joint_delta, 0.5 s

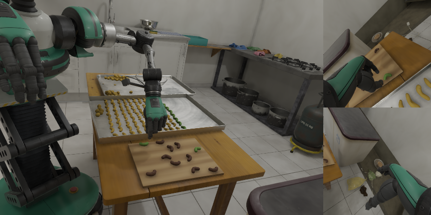R joints 96 52 -50 122 69 -105 58, 488 -167 337, 0 0 -100, 100 0 0, 96, tips 15 -12 123, 21 106 124, 4 106 125, -13 107 122, -28 104 102. L joints 68 82 -72 125 69 -43 12, 466 236 62, -1 1 -100, -82 58 1, 11, tips 15 -28 125, 15 -65 125, 7 -44 74, -10 -40 66, -22 -39 60. Torso joints 161. Base. Camera 903 -308 490, -54 74 -41, 76 63 13

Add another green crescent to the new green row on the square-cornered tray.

L496482498494475499518500t500500500i500500500m500500500r500500500l501500500 B500500500
